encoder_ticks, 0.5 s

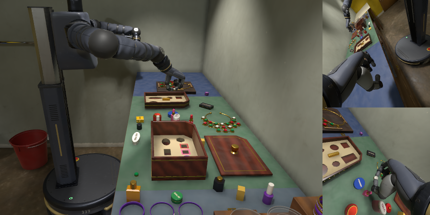R joints 97 77 -112 123 54 -46 48, 492 -301 921, 4 1 -100, 98 21 4, 3, tips 18 34 106, 19 58 108, 6 45 63, -10 43 56, -22 42 51. L joints 78 83 -86 95 128 -80 -90, 406 393 938, -1 -5 -100, 10 99 -5, 16, tips 17 -25 106, 17 -69 107, 6 -43 74, -10 -40 66, -22 -39 60. Torso joints 680. Base. Camera 144 -1320 1290, 24 89 -39, 97 -26 2
3156,2926,776,3443,2667,1521,2598,3,18,34,106,19,58,108,6,45,63,-10,43,56,-22,42,51,2937,2994,1071,3132,3505,1136,1026,16,17,-25,106,17,-69,107,6,-43,74,-10,-40,66,-22,-39,60,680,0,0,2048

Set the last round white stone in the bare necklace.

3105,2636,782,3326,2583,1515,2774,0,18,35,104,20,52,105,6,45,63,-11,44,55,-22,42,51,2936,2993,1070,3131,3506,1136,1025,16,17,-25,106,17,-68,107,6,-43,74,-10,-40,66,-21,-39,60,680,0,0,2048
